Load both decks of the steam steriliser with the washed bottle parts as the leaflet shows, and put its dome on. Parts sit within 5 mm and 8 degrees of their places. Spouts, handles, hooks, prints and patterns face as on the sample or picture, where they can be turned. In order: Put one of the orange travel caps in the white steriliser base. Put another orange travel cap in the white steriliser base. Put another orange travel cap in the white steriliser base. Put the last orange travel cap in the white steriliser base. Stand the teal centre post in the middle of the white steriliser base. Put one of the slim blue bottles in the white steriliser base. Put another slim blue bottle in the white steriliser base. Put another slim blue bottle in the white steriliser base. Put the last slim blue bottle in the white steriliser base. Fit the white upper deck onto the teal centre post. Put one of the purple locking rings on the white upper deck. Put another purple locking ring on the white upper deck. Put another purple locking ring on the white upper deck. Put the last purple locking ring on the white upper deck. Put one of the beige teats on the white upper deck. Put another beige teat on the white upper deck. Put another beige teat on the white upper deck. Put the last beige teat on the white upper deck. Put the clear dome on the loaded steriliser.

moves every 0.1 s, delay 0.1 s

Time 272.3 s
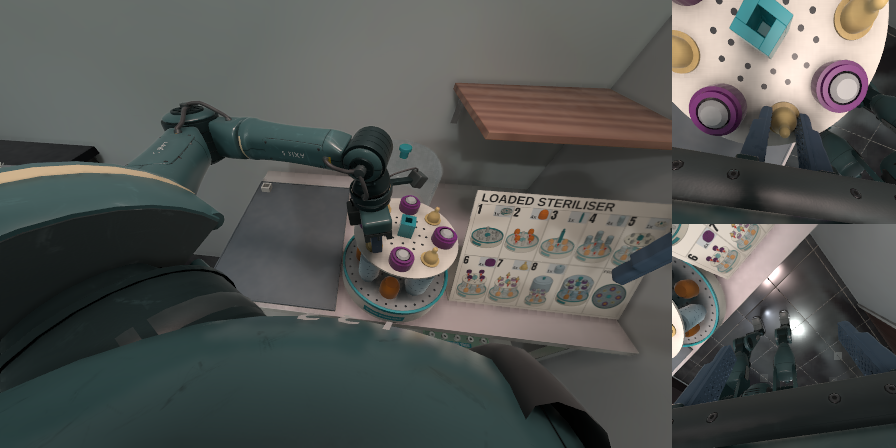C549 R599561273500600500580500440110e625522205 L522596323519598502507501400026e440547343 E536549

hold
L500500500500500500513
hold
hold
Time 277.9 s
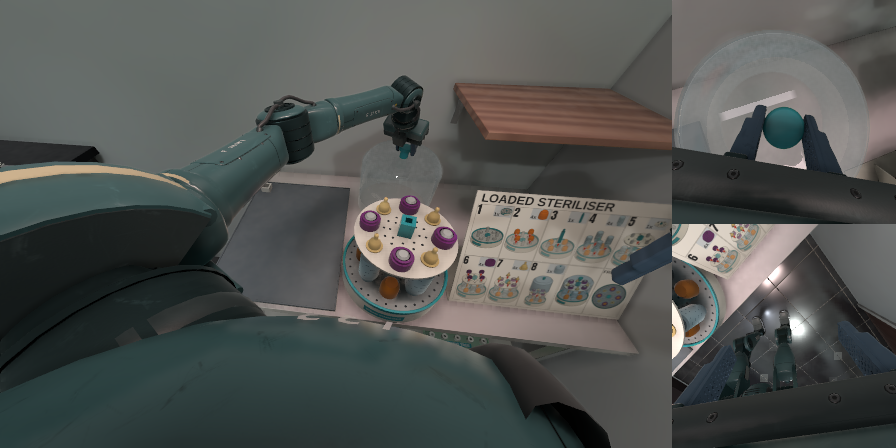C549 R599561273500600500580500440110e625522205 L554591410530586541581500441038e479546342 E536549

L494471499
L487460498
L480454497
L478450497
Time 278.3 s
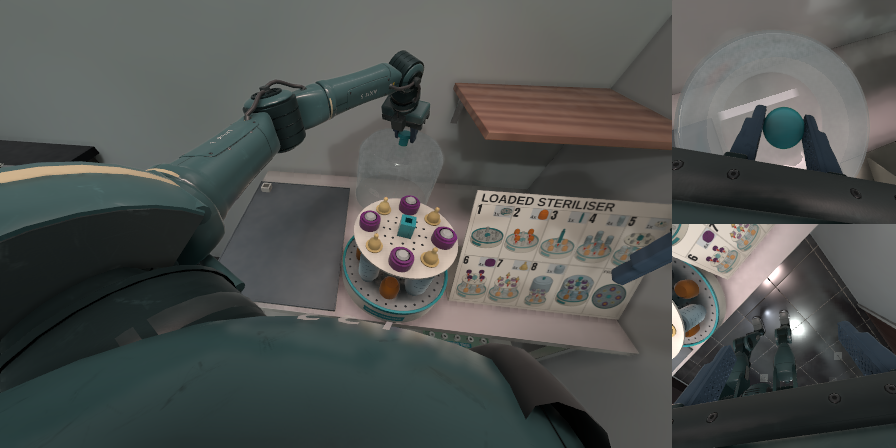C549 R599561273500600500580500440110e625522205 L550578410530586541581500441038e475541343 E536549

L480448497
L485447498
L491445499
L495446496
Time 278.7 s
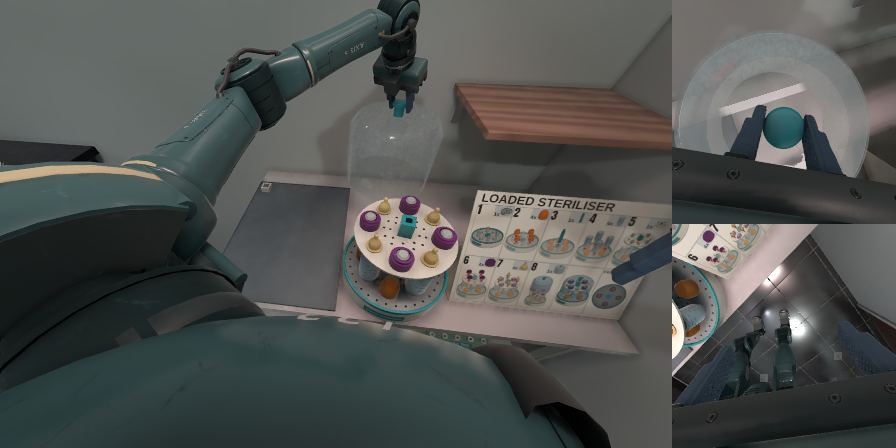C549 R599561273500600500580500440110e625522205 L542556409530586541581500441038e467532345 E536549

L498446492
L500453481
L500463466
L499474455
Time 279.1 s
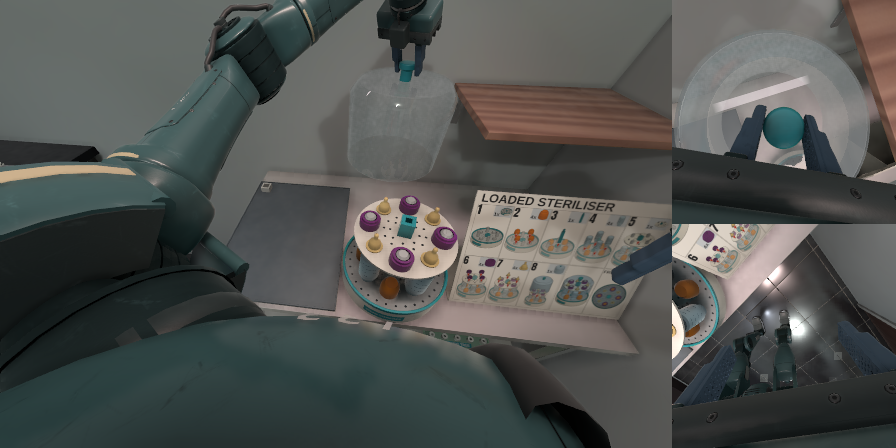C549 R599561273500600500580500440110e625522205 L542535402530586541581500441038e469521343 E536549

L498482450
L499489447500501500500
L499493446
L499496445
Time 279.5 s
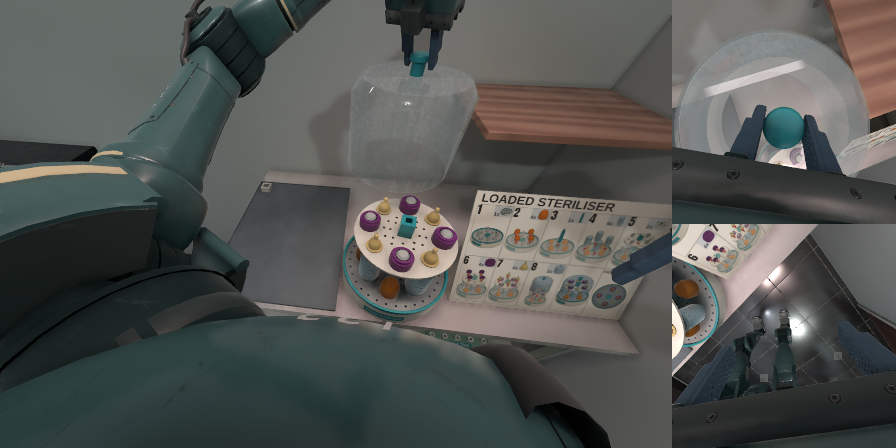C549 R599561273500600500580500440110e625522205 L541528380530586541580500441038e462519343 E536549

L498498445
L498500446
L499501446e497489497
L500501447e497482495
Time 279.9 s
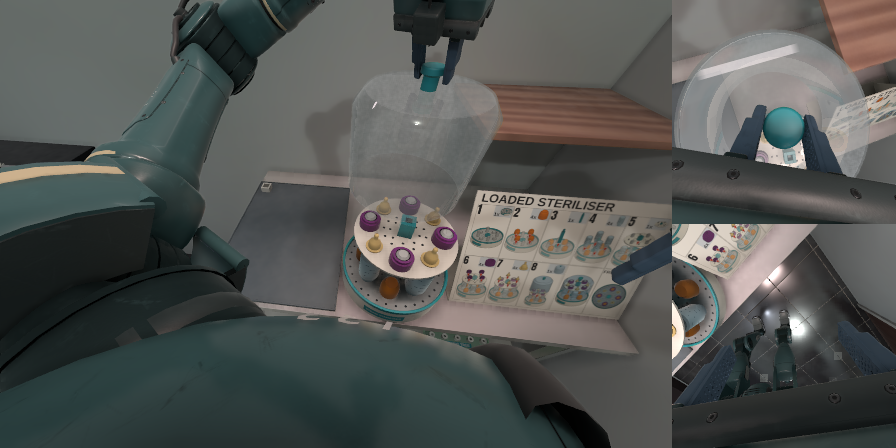C549 R599561273500600500580500440110e625522205 L541528356530586541580500441038e459518343 E536549

L499500448e499477493
L499500455e502481494
L499500467e505489496
L500501482e504496498
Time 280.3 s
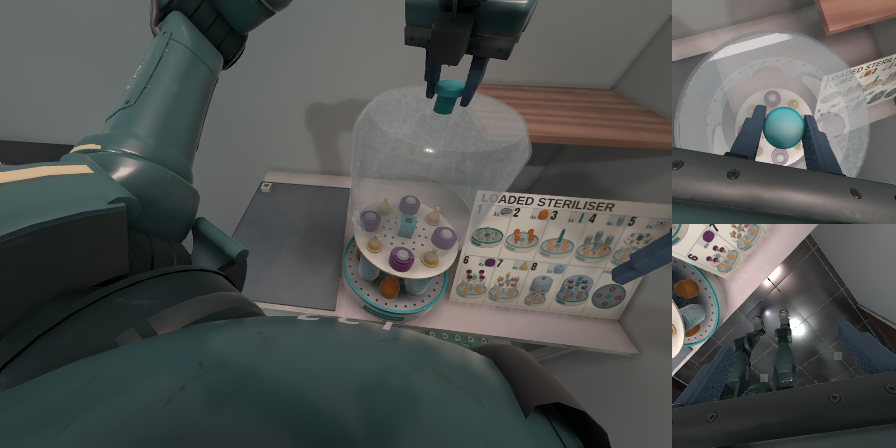C549 R599561273500600500580500440110e625522205 L540528336531586541580500441038e459510341 E536549

L500500493
hold
hold
L500506499
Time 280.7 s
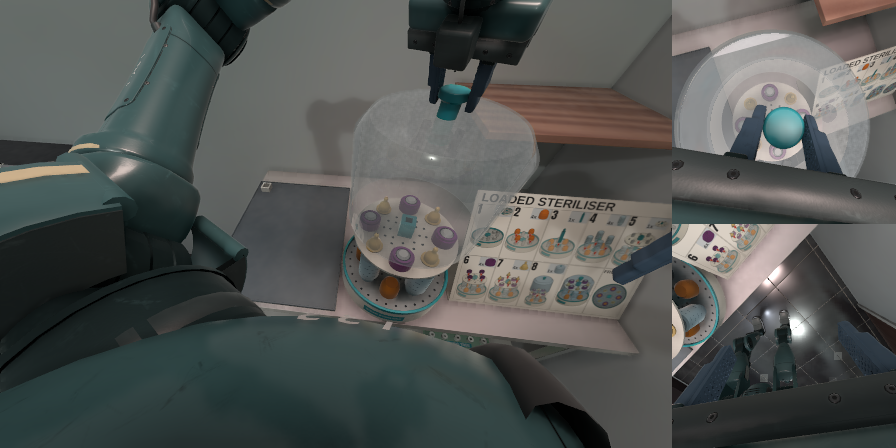C549 R599561273500600500580500440110e625522205 L540528333531586541580500440038e460508340 E536549

L501515499
L501526500
L500534500
L499539499
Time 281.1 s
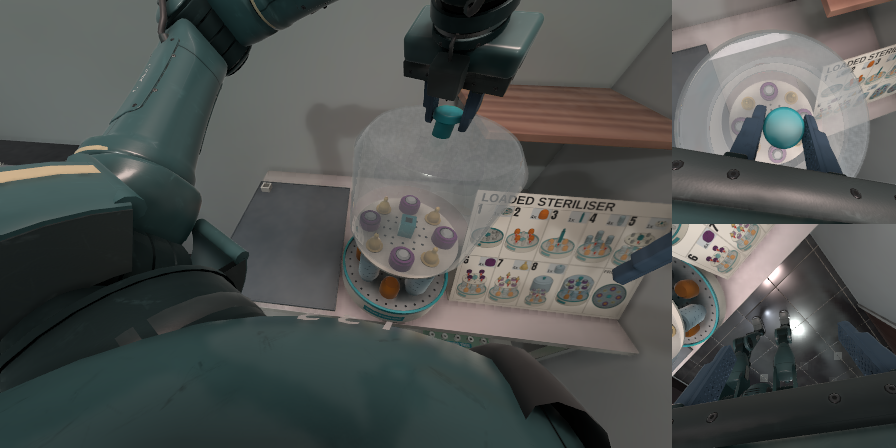C549 R599561273500600500580500440110e625522205 L541537333531586541580500440038e460511341 E536549

L499539499
L499539499
L499539499
L500539499
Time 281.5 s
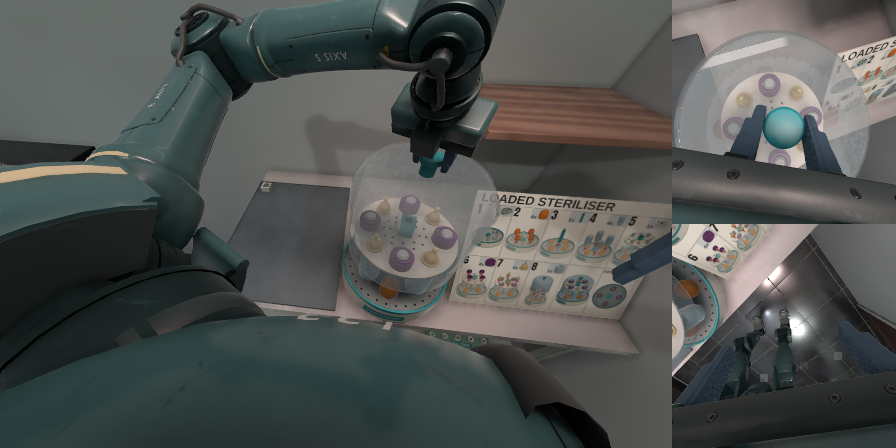C549 R599561273500600500580500440110e625522205 L541555333531586541580500440038e458520344 E536549

L500537500e500515502
L499529500e500511501
L499517499e499506501
L500508499
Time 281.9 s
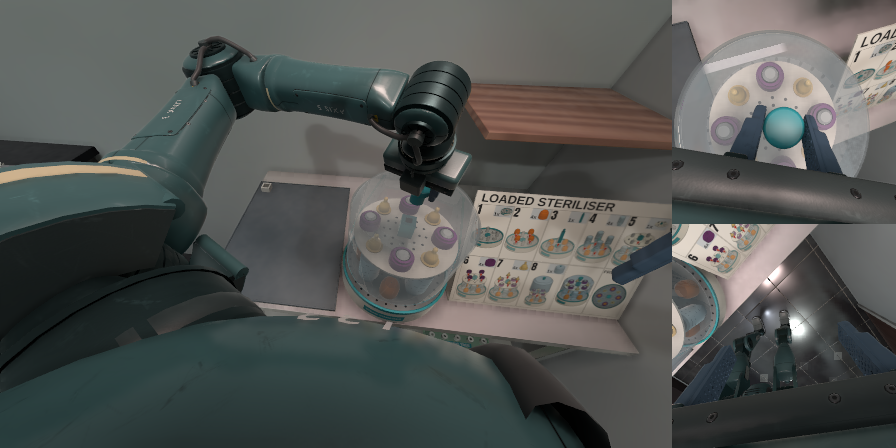C549 R599561273500600500580500440110e625522205 L541570333531586541580500440038e458528345 E536549

hold
hold
hold
hold
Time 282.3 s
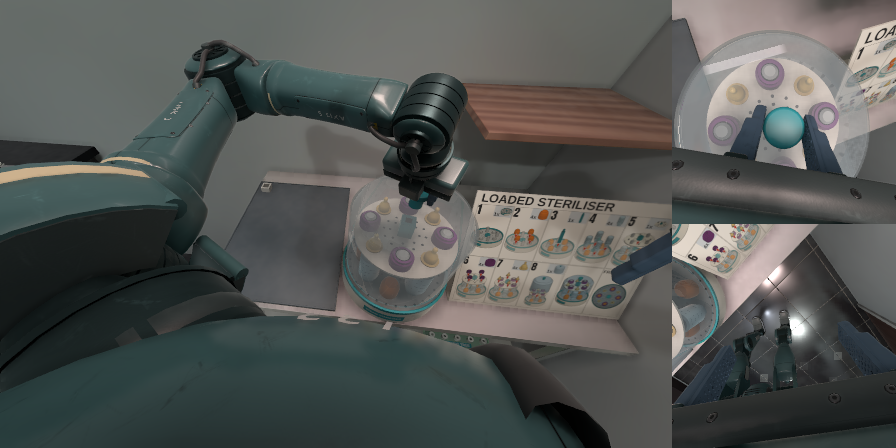C549 R599561273500600500580500440110e625522205 L541571333530586541580500440038e458528345 E536549

hold
L499498499
hold
hold
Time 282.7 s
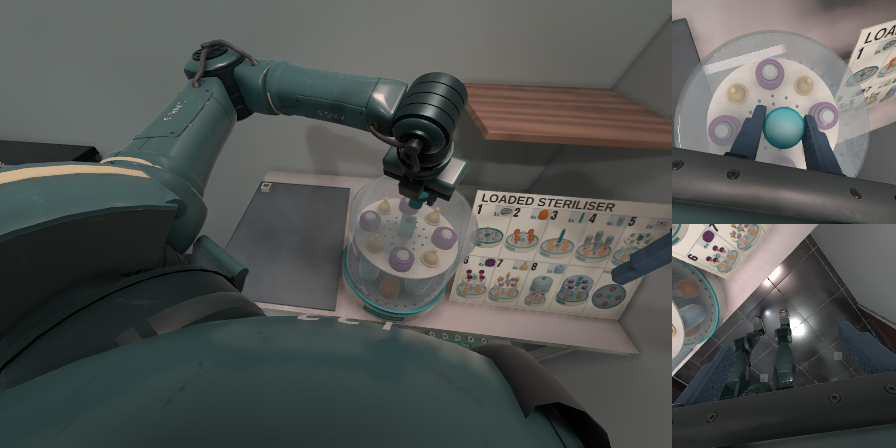C549 R599561273500600500580500440110e625522205 L541571333531586541580500440038e458528345 E536549

hold
L500504500
L499510500
L499513500
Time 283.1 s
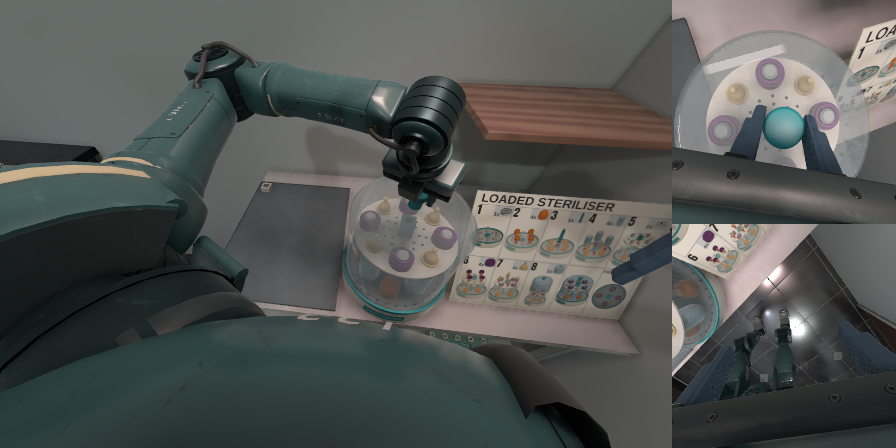C549 R599561273500600500580500440110e625522205 L541573333531586541580500440038e458529345 E536549

L500511500
L500506499
hold
hold
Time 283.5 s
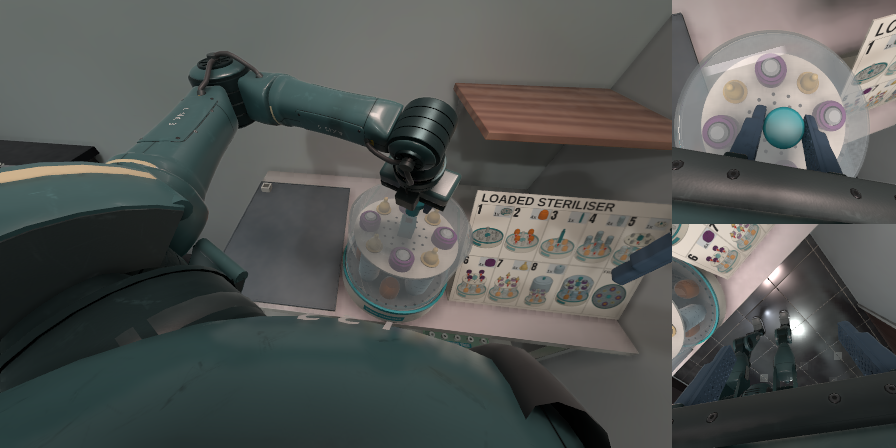C549 R599561273500600500580500440110e625522205 L541577334531586541580500441038e458531346 E536549

hold
L500501500500500500510
L500501500500500500508
hold
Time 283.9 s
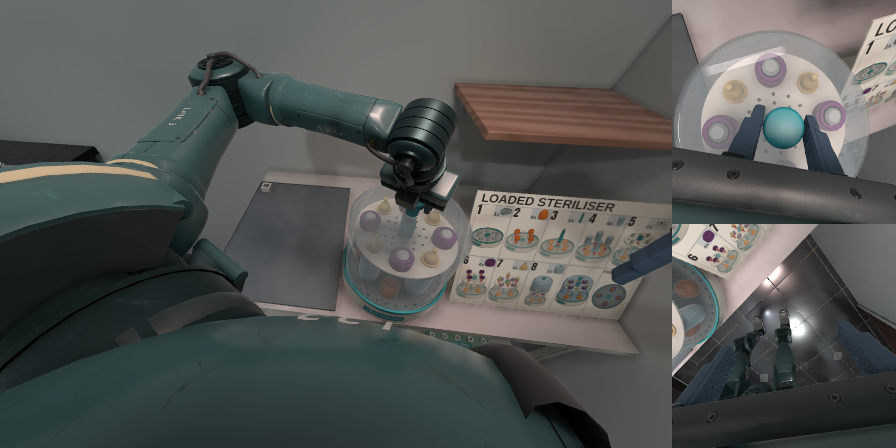C549 R599561273500600500580500440110e625522205 L541577334531586541580500440045e458531346 E536549

hold
L500496500
L500488500
L500477500
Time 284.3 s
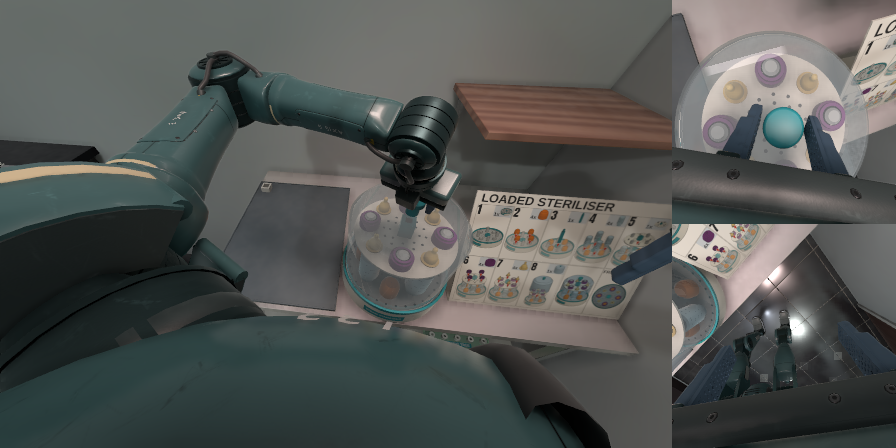C549 R599561273500600500580500440110e625522205 L541576334531586541580500440046e458531346 E536549

L500464500
L500463500
L500472500
L500484500
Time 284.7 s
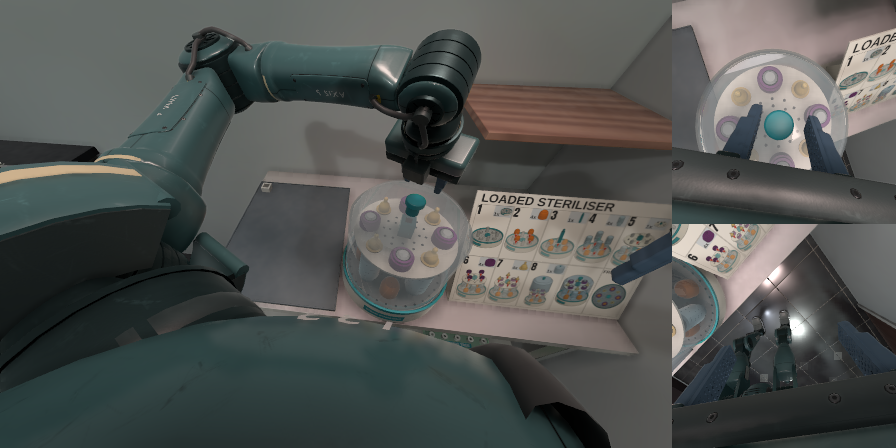C549 R599561273500600500580500440110e625522205 L541562333531586541580500440046e458525345 E536549

hold
hold
hold
L500500500
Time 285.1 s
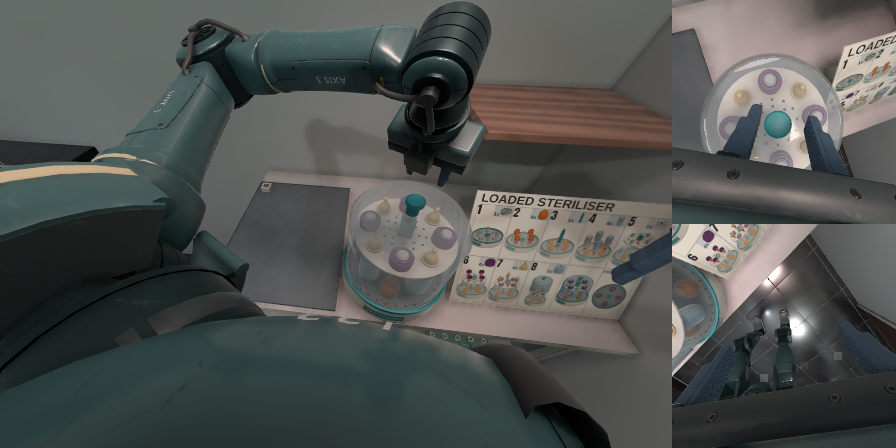C549 R599561273500600500580500440110e625522205 L541559333531586541580500440046e458523345 E536549

hold
hold
hold
hold
